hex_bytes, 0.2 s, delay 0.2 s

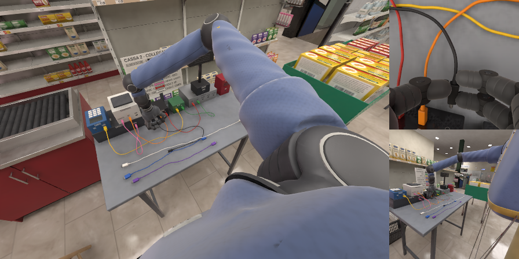R -246 734 656, 13 98 16, -81 20 -55, 4, tips 0 -15 158, 15 11 159, -15 13 160. Base. Head -36 50. Camera 782, 0 77 64, 100 0 0

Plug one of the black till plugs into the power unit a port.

78A80481A800800800FFF800800800800800800800800800800800800800800
